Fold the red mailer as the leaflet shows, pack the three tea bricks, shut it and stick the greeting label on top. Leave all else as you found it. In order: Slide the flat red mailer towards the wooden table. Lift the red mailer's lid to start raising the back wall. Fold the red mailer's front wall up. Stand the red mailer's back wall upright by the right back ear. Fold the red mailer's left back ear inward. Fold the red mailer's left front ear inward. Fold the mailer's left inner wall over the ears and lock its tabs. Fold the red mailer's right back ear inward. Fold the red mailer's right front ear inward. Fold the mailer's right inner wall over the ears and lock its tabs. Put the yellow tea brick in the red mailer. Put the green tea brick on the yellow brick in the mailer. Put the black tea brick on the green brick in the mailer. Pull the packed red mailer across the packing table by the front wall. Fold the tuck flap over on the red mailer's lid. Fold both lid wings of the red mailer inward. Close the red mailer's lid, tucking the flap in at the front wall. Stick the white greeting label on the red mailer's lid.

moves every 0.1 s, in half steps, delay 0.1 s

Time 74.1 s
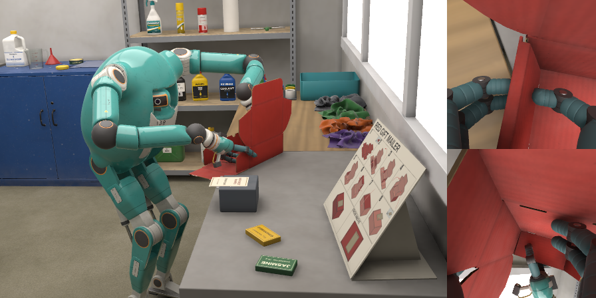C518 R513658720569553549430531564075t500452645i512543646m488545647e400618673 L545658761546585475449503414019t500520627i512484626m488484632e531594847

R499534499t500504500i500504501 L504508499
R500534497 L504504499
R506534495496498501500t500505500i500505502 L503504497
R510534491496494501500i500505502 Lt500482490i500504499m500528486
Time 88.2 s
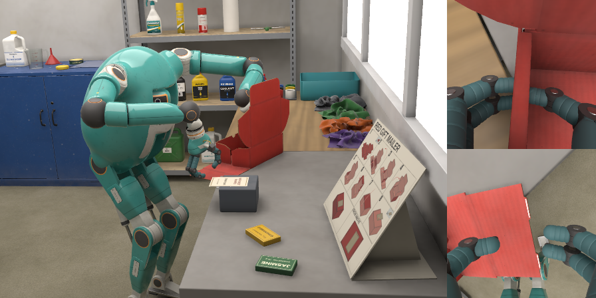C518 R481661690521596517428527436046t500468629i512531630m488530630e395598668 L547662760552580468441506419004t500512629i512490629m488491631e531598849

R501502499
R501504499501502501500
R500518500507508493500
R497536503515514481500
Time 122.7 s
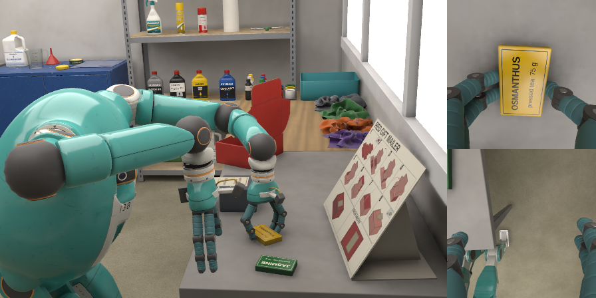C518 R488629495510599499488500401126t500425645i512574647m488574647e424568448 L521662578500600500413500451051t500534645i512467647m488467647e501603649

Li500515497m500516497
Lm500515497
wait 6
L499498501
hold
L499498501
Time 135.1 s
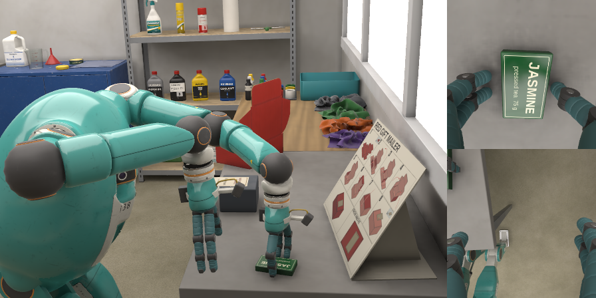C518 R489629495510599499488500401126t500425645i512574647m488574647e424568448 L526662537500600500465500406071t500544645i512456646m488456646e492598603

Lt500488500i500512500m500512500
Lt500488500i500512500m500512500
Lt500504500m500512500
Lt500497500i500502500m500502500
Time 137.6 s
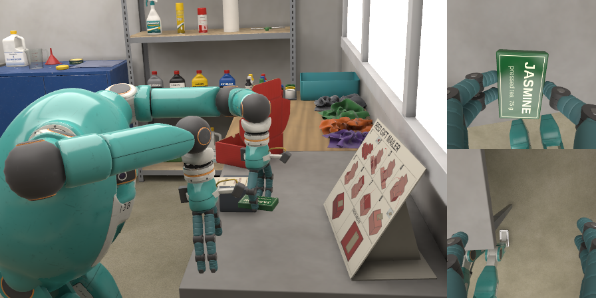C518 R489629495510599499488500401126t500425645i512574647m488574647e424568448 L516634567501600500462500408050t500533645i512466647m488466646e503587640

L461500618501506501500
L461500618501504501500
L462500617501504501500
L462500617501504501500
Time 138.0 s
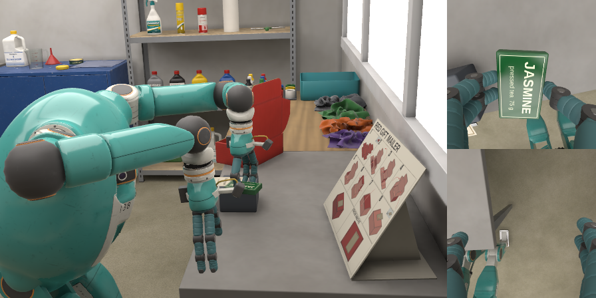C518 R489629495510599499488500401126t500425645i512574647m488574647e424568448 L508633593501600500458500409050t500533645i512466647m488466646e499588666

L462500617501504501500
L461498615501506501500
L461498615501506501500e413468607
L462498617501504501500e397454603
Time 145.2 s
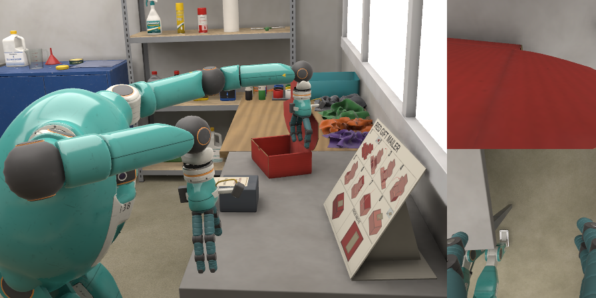C518 R488629495510599499487500401126t500425645i512574647m488574647e424569449 L562635690500600500525500403068t500543645i512458647m488458646e487581690

B500502497
B500502497
B499503496
B499503496
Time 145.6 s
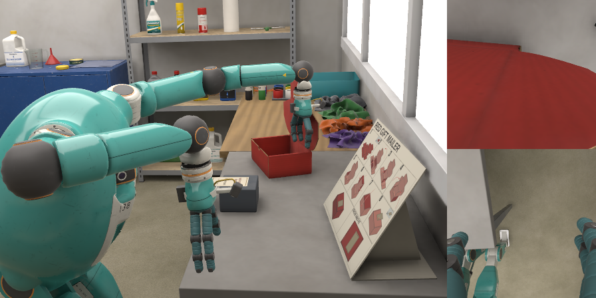C518 R488629496510599499487500401126t500425645i512574647m488574647e423569449 L562635689500600500524500403068t500543645i512458647m488458646e488581690

B499503496
B499504496
B499504495
B499504495
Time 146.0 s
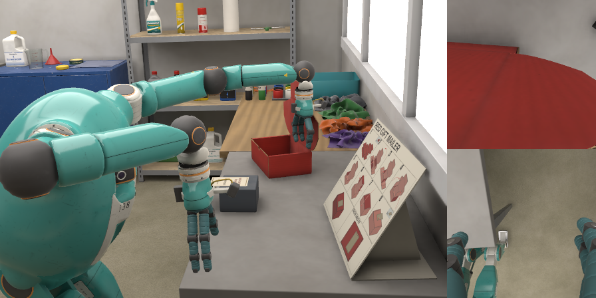C518 R486629496510599499485500401126t500425645i512574647m488574647e421569450 L563635689500600500523500403068t500543645i512458647m488458646e489581690

B499504494
B499505494
B499505494
B499505494
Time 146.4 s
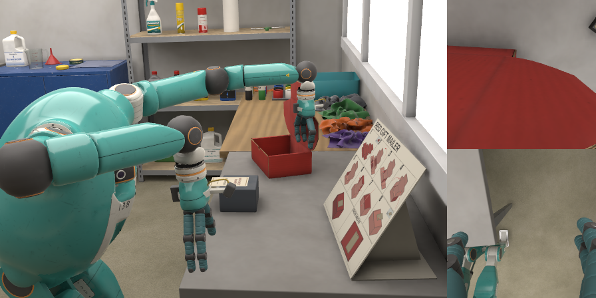C518 R484629496510599499484500401126t500425645i512574647m488574647e418569452 L565635688500600500521500402068t500543645i512458647m488458646e491581691

B499505494
B499505494
B499505494
B499505493
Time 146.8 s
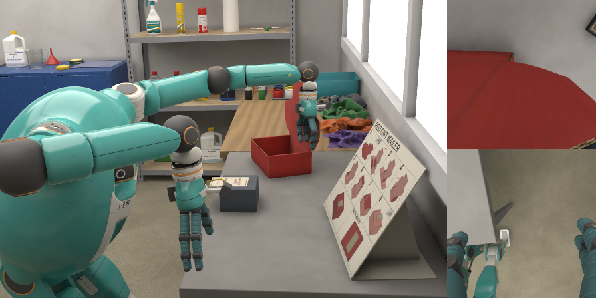C518 R482629497510599498482500402126t500425645i512574647m488574647e415569454 L567635687500600500519500402068t500543645i512458647m488458646e492581691

B499505493
B499505493
Li500501500 B499505494
B499506494
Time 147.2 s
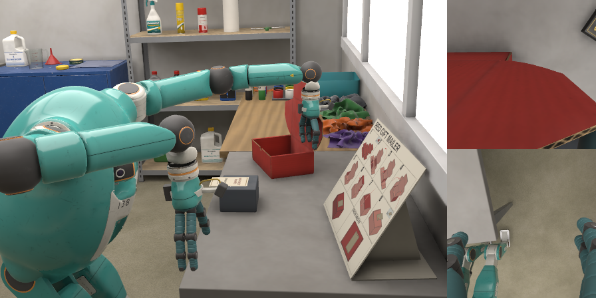C518 R480629497510599498480500402126t500425645i512574647m488574647e413569456 L569635686500600500517500402068t500543645i512458647m488458646e494581691

B499506494
B499505493
B498504493
B498504494
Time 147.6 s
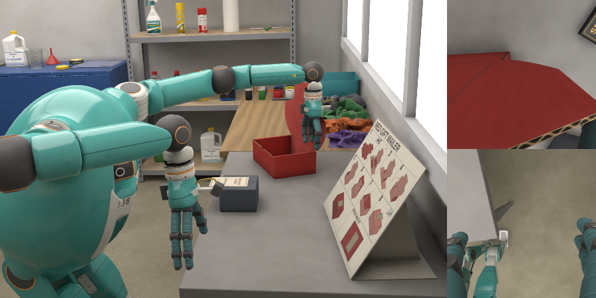C518 R479629498510599498478500402126t500425645i512574647m488574647e410569458 L570635685500600500515500401068t500543645i512458647m488458646e496581692

B499505495
B499505495
B499504495
B499504495
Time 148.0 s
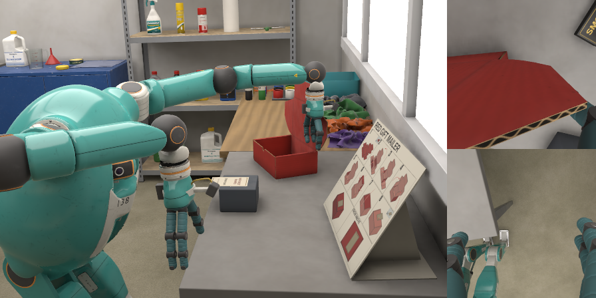C518 R477629499510599498476500403126t500425645i512574647m488574647e407569460 L572635684500600500514500401068t500543645i512458647m488458646e498581692

B500504495
B500503495
B499503496
B499503497
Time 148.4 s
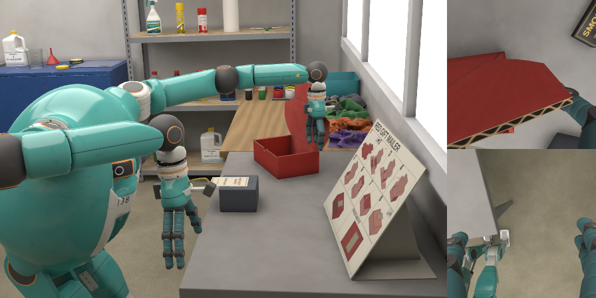C518 R475629499510599498475500403126t500425645i512574647m488574647e405569461 L573635683500600500512500401068t500543645i512458647m488458646e499581692

B499503497
B500502497
B500502498
B500501498
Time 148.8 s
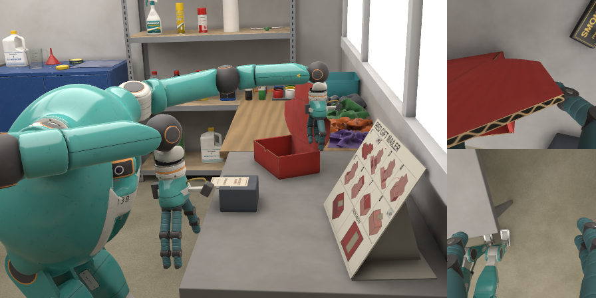C518 R474629500510599497474500404126t500425645i512574647m488574647e404569462 L574635682500600500511500401068t500543645i512458647m488458646e500581692

hold
B499501499
hold
hold
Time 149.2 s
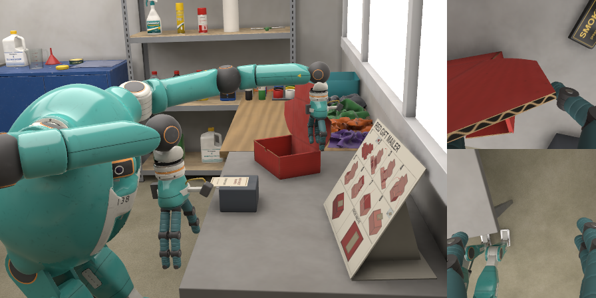C518 R474629500510599498473500404126t500425645i512574647m488574647e403569463 L574635682500600500511500401068t500543645i512458647m488458646e501581692

B500501498
B500503496
B499505494
B499506493
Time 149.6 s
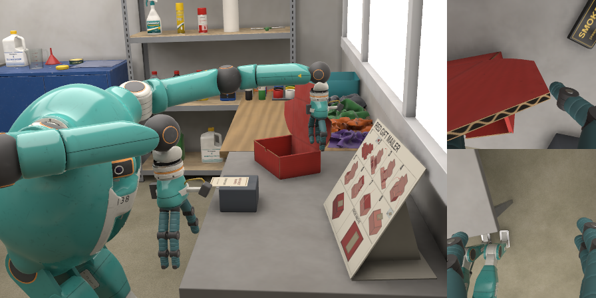C518 R473629500510599498473500404126t500425645i512574647m488574647e403569463 L575634681500600500510500401068t500543645i512458647m488458646e501581692

B498507491
B498508490
Li500499500 B498509489
B498509488
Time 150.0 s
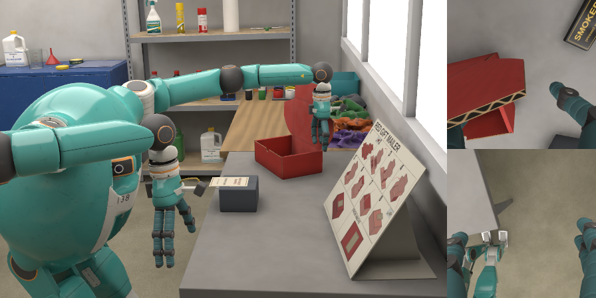C518 R471629501510599497470500405126t500425645i512574647m488574647e399569466 L577635680500600500508500400068t500543645i512458647m488458646e504581693

B498510488
B498510488
B498510488
B498509488
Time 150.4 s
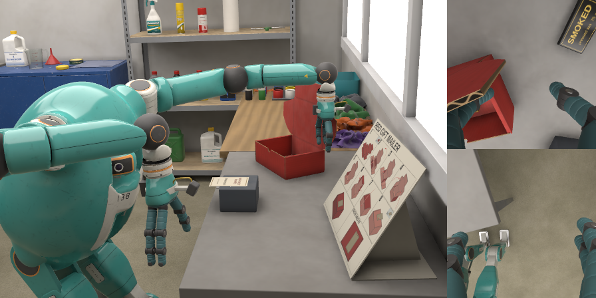C518 R467629503510599497467500406126t500425645i512574647m488574647e394569471 L580635678500600500504500400068t500543645i512458647m488458646e507581693

Li500501500 B498508489
B498508491
B498507492
B499505493
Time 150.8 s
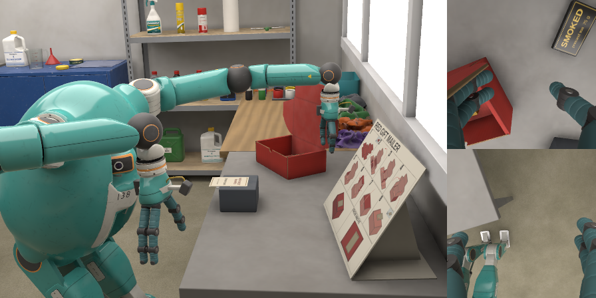C518 R464629504510599497464500407126t500425645i512574647m488574647e390569475 L582635675500600500501500400068t500543645i512458647m488458646e510581693

B499504495
B500502497
hold
B500501499
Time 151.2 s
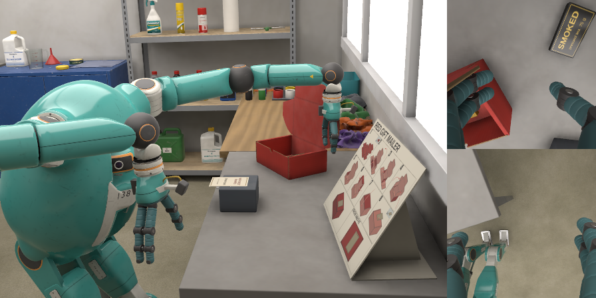C518 R462629505510599496462500407126t500425645i512574647m488574647e388569477 L584635674500600500499500400068t500543645i512458647m488458646e512581693

B499502497
B499504495
B499505494
B499507493
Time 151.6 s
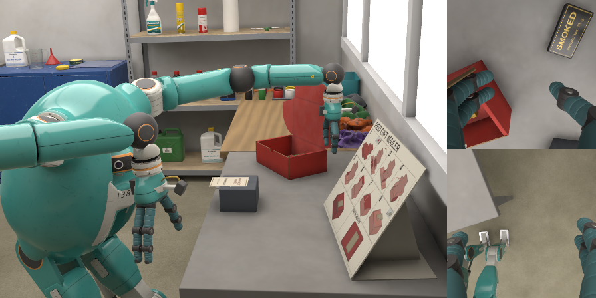C518 R462629505509599496461500408126t500425645i512574647m488574647e387569478 L584635673500600500498500400068t500543645i512458647m488458646e513581693

B498508491
Li500499500 B498508489
B498509488
B498510488
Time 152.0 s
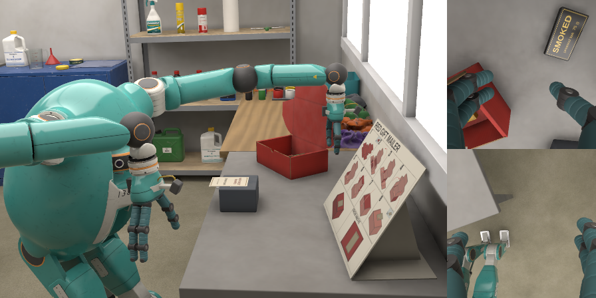C518 R459629507509599496459500409126t500425645i512574647m488574647e384569481 L586635672500600500495500400068t500543645i512458647m488458646e515581693

B498510488
B498510488
B498509488
B498509488
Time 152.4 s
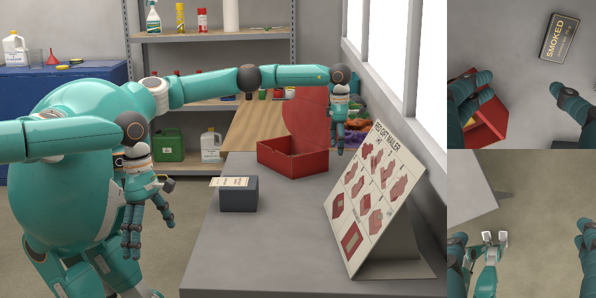C518 R456629509509599496456500410126t500425645i512574647m488574647e380569486 L589635669500600500492500400068t500543645i512458647m488458646e519581693

B498509489
B498508490
B498507491
B498506493
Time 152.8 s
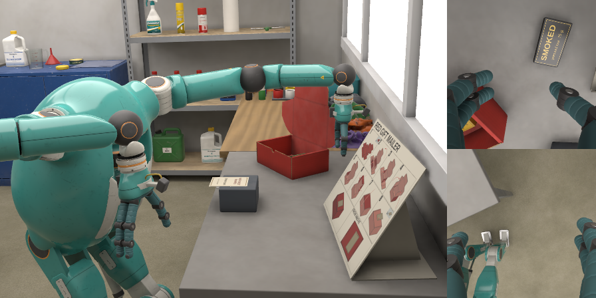C518 R453629511509599495453500412126t500425645i512574647m488574647e376569491 L591635666500600500488500401068t500543645i512458647m488458646e522581693

B499504495
B500503496
hold
B499503496
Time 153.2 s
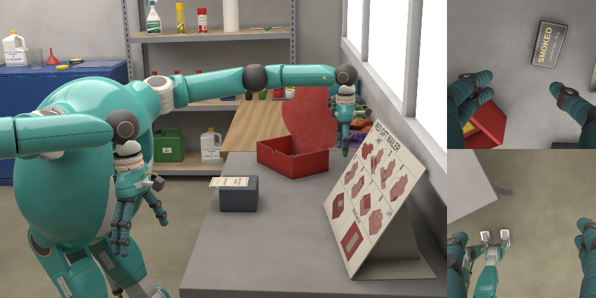C518 R451629512509599495451500413126t500425645i512574647m488574647e374569493 L592635665500600500486500401068t500543645i512458647m488458646e524581692

B498509489
B496517478
B495524471
B495526468
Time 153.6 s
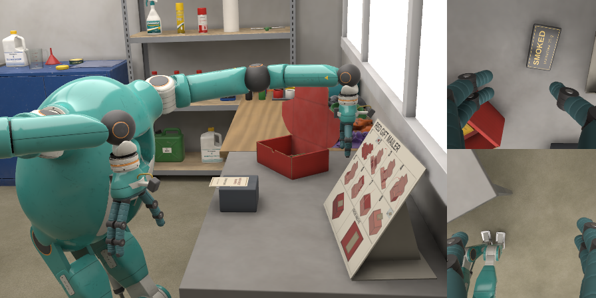C518 R448629514509599495448500415126t500425645i512574647m488574647e370569498 L594634661500600500483500401068t500543645i512458647m488458646e527581692

B495524471
B496517479
B498507491
hold
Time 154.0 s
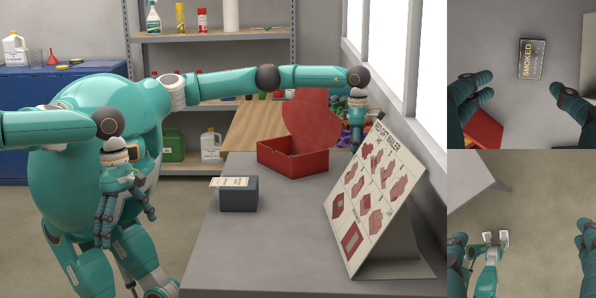C518 R442629521508599494441500419126t500425645i512574647m488574647e362569511 L600635655500600500475500403068t500543645i512458647m488458646e535581691

L499498496
hold
hold
hold
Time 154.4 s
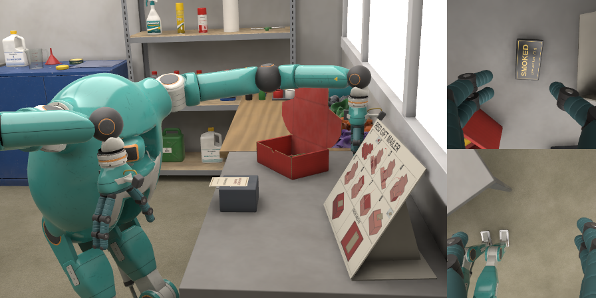C518 R441629520508599494441500419126t500425645i512574647m488574647e362569511 L600634654500600500475500403068t500543645i512458647m488458646e535581690

hold
hold
L502502487500502500500t500502500i500498500m500498500
L503504476
